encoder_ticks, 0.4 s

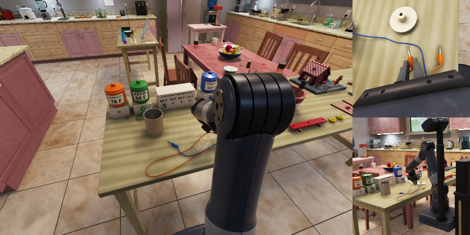R joints 11 25 98 -42 45 84, 495 -191 58, 22 -52 -83, -93 -38 0, 13. Torso joints 393. Base. Head -14 40. Camera 23 132 588, 74 -19 -64, -24 -97 0
2173,2334,3158,1573,2559,3005,13,393,0,0,2048,1887,2501

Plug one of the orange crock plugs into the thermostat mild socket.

2162,2358,3121,1617,2467,2817,9,393,0,0,2048,1886,2501
